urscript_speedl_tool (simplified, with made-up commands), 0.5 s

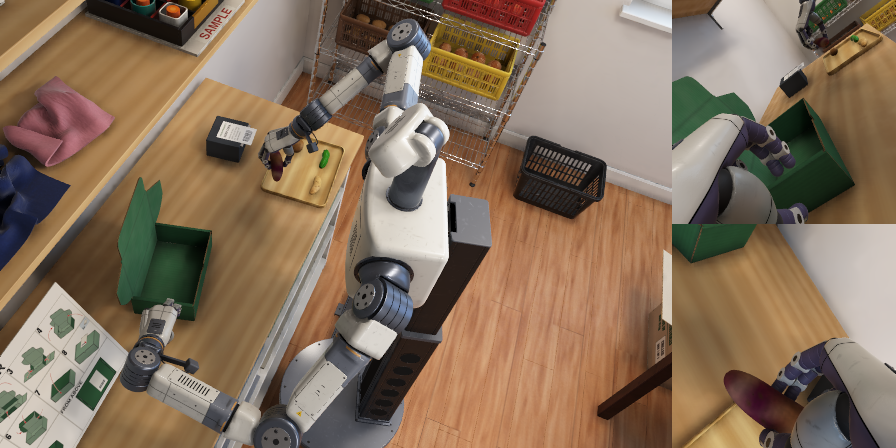R 28 1388 1266, 2 100 4, -99 3 -14, 32, tips 16 22 124, 24 68 125, 6 68 125, -10 42 56, -22 42 51. L -195 1386 704, 3 90 44, -7 44 -90, 34, tips 15 -22 124, 23 -71 125, 6 -72 126, -10 -40 66, -21 -39 59. Base. Camera 2366, 12 79 60, 99 -15 0

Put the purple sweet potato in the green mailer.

right: speedl(in_tool([0.216, 0.189, -0.014, -0.02, 0.01, -0.82]), a=5)
right: rq_move(209)
right: set_thumb([0.000, 0.000, 0.000])
right: set_index([0.000, 0.000, 0.000])
right: set_middle([0.000, 0.000, 0.000])
right: set_ring([0.000, 0.000, 0.000])
right: set_little([0.000, 0.000, 0.000])
left: speedl(in_tool([0.000, 0.000, 0.000, 0.00, 0.00, 0.00]), a=5)
left: rq_move(164)
left: set_thumb([0.000, 0.000, 0.000])
left: set_index([0.000, 0.000, 0.000])
left: set_middle([0.000, 0.000, 0.000])
left: set_ring([0.000, 0.000, 0.000])
left: set_little([0.000, 0.000, 0.000])
set_base([0.000, 0.000, 0.000])
